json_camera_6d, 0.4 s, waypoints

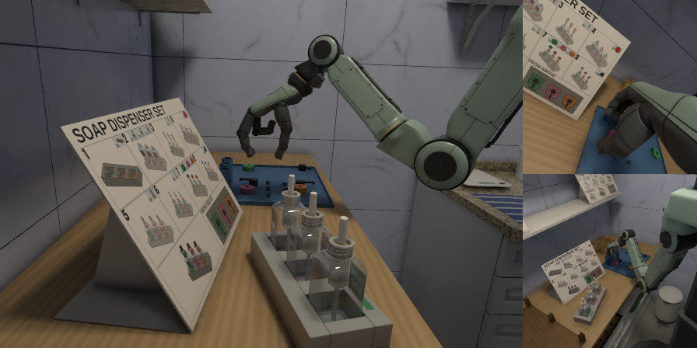R 8 -56 894, -6 96 27, -98 -10 15, 49, tips 20 22 149, 31 90 150, 8 91 150, -13 48 79. Base. Camera 341, 4 -96 -28
{"arm": {"position": [0.008, -0.056, 0.894], "rotation": [-0.170, 0.254, -0.952, -0.984, -0.101, 0.148], "gripper": 0.049, "thumb": [0.020, 0.022, 0.149], "index": [0.031, 0.090, 0.150], "middle": [0.008, 0.091, 0.150], "ring": [-0.013, 0.048, 0.079]}, "base": [0.000, 0.000, 0.000]}

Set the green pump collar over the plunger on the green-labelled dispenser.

{"arm": {"position": [-0.012, -0.068, 1.036], "rotation": [-0.266, 0.255, -0.930, -0.963, -0.125, 0.241], "gripper": 0.049, "thumb": [0.020, 0.023, 0.149], "index": [0.031, 0.090, 0.150], "middle": [0.008, 0.089, 0.150], "ring": [-0.013, 0.048, 0.081]}, "base": [0.000, 0.000, 0.000]}
